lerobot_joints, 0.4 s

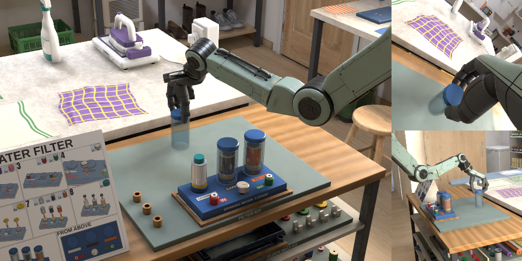R joints -24 35 68 -20 -71 33, 758 245 139, 0 0 -100, 99 -15 0, 50, tips 19 21 149, 31 90 150, 8 90 150, -13 49 71. Torso joints 789. Base. Camera -564 955 927, 75 -44 -49, -50 -87 0
{"j1.pos": -23.8, "j2.pos": 34.9, "j3.pos": 67.5, "j4.pos": -20.1, "j5.pos": -71.1, "j6.pos": 33.4, "grip.pos": 43, "thumb_x.pos": 19.4, "thumb_y.pos": 21.4, "thumb_z.pos": 148.8, "index_x.pos": 30.8, "index_y.pos": 90.4, "index_z.pos": 150.0, "middle_x.pos": 8.3, "middle_y.pos": 90.2, "middle_z.pos": 149.7, "ring_x.pos": -13.4, "ring_y.pos": 49.3, "ring_z.pos": 71.5, "t1.pos": 789.0, "forward.pos": 0.0, "left.pos": 0.0, "turn_left.pos": 0.0}

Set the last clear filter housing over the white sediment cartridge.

{"j1.pos": -24.2, "j2.pos": 35.4, "j3.pos": 78.5, "j4.pos": -18.1, "j5.pos": -81.2, "j6.pos": 27.7, "grip.pos": 30, "thumb_x.pos": 20.6, "thumb_y.pos": 41.2, "thumb_z.pos": 145.6, "index_x.pos": 29.5, "index_y.pos": 80.3, "index_z.pos": 148.9, "middle_x.pos": 8.2, "middle_y.pos": 80.9, "middle_z.pos": 147.5, "ring_x.pos": -13.4, "ring_y.pos": 50.6, "ring_z.pos": 67.8, "t1.pos": 789.1, "forward.pos": 0.0, "left.pos": 0.0, "turn_left.pos": 0.0}
